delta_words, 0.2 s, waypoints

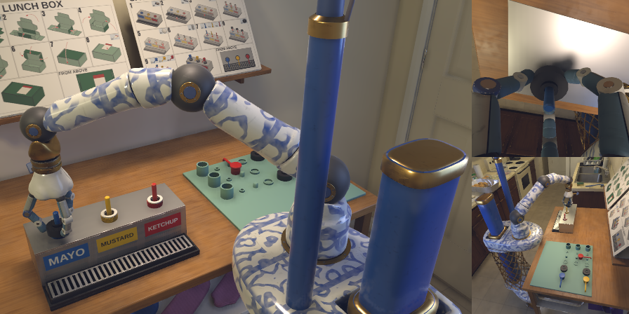R -399 653 870, 0 100 -1, 96 1 27, 46, tips 0 -33 146, 27 14 145, -27 13 146. Base. Camera 790, 1 47 88, 100 -2 0

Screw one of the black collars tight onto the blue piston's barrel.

R right 2 down 6 away 2 cw 27 tipright 1 close 14t500510497i493498499m509494498 B500500500
